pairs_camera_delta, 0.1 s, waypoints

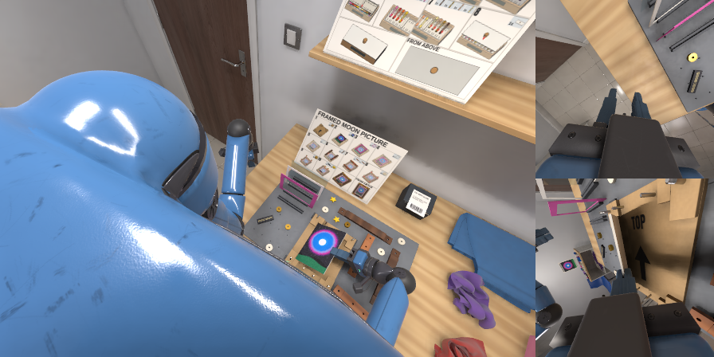R 256 281 795, -65 -12 75, 47 71 52, 2. L -72 -77 903, 11 38 92, 15 91 -39, 30. Base. Camera 932, 0 -51 -86

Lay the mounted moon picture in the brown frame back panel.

R: position x=+0 y=-1 z=+0 rotation rx=+0.0 ry=-0.4 rz=+0.2 grip=+28 | L: position x=+0 y=+0 z=+1 | base forward=+0 left=+0 turn_left=+0.0
